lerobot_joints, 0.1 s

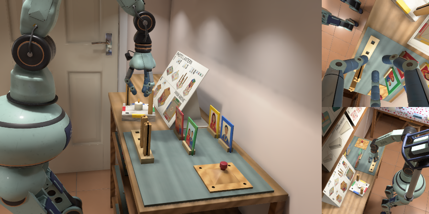R joints 6 5 129 1 38 -4, 341 -32 197, 1 0 -100, 100 -4 1, 34, tips 0 -25 146, 22 12 147, -22 13 147. Torso joints 290. Base. Camera 127 -1054 533, 26 90 -35, 97 -25 6
{"j1.pos": 5.5, "j2.pos": 5.2, "j3.pos": 129.2, "j4.pos": 1.4, "j5.pos": 38.3, "j6.pos": -4.2, "grip.pos": 24, "thumb_x.pos": 0.0, "thumb_y.pos": -25.5, "thumb_z.pos": 146.4, "index_x.pos": 21.5, "index_y.pos": 12.3, "index_z.pos": 146.5, "middle_x.pos": -21.9, "middle_y.pos": 12.7, "middle_z.pos": 146.6, "t1.pos": 289.6, "forward.pos": 0.0, "left.pos": 0.0, "turn_left.pos": 0.0}

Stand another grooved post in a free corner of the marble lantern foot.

{"j1.pos": 13.4, "j2.pos": 7.1, "j3.pos": 128.7, "j4.pos": 2.4, "j5.pos": 37.0, "j6.pos": -13.8, "grip.pos": 24, "thumb_x.pos": 0.0, "thumb_y.pos": -24.8, "thumb_z.pos": 146.4, "index_x.pos": 21.9, "index_y.pos": 12.3, "index_z.pos": 146.6, "middle_x.pos": -22.2, "middle_y.pos": 12.5, "middle_z.pos": 146.7, "t1.pos": 289.6, "forward.pos": 0.0, "left.pos": 0.0, "turn_left.pos": 0.0}
